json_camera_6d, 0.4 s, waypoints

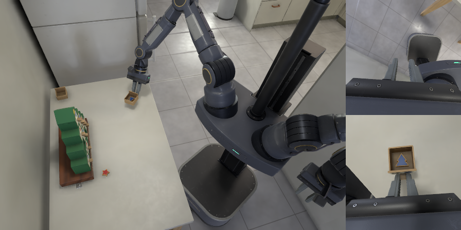R -202 -118 1267, -25 88 40, -91 -35 21, 13. L 416 252 744, -7 60 79, -68 -61 41, 25. Base. Camera 1012, 7 -60 -80
{"right": {"position": [-0.202, -0.118, 1.267], "rotation": [-0.324, 0.313, -0.893, -0.913, -0.350, 0.209], "gripper": 0.013}, "left": {"position": [0.416, 0.252, 0.744], "rotation": [-0.733, 0.509, -0.450, -0.676, -0.614, 0.407], "gripper": 0.025}, "base": [0.000, 0.000, 0.000]}

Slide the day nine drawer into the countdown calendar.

{"right": {"position": [-0.288, -0.068, 1.139], "rotation": [-0.598, 0.153, -0.787, -0.726, -0.520, 0.451], "gripper": 0.008}, "left": {"position": [0.415, 0.253, 0.744], "rotation": [-0.734, 0.510, -0.449, -0.676, -0.614, 0.407], "gripper": 0.025}, "base": [0.000, 0.000, 0.000]}
